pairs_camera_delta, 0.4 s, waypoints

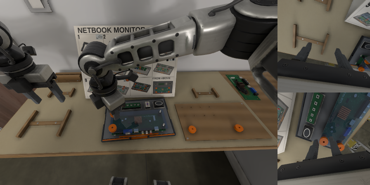R -91 71 391, 0 68 73, 66 55 -51, 32. L -305 22 376, 0 68 73, 100 -6 6, 70. Base. Head 4 47. Camera 1254, 0 -68 -73

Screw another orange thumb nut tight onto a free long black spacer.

R: position x=+0 y=+1 z=+1 rotation rx=+0.1 ry=-35.4 rz=-38.0 | L: position x=+0 y=+1 z=+0 rotation rx=+0.2 ry=-0.1 rz=+0.0 | base forward=+0 left=+0 turn_left=+0.0
